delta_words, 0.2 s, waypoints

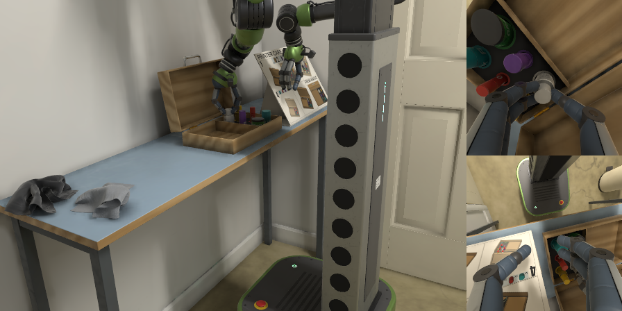R 196 286 1550, -13 98 -16, -60 -21 -77, 41, tips 0 -29 145, 12 28 146, -12 29 147. L -36 364 1547, 5 100 1, -98 6 -20, 14, tips 0 16 144, 12 -15 145, -12 -14 146. Base. Camera 443, -1 33 94, 100 4 0

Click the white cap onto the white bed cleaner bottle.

R right 0 open 1t500500500i500500500m500501500 L right 1 down 11 near 3 tipaway 0 close 13t500475489i500522490m500523489 B500500500
